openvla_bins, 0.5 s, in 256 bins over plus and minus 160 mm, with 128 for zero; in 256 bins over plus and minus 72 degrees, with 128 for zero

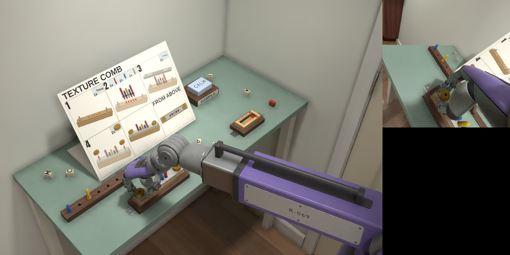R -150 187 1234, 1 73 68, -93 -24 28, 30, tips 15 25 121, 24 70 123, 6 70 123, -8 32 77, -18 32 70. Base. Camera 1030, 0 -74 -68

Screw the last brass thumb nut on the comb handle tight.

128 128 128 128 123 125 72 129 131 128 128 128 128 129 126 129 128 128 129 128 128 128 128 128 128
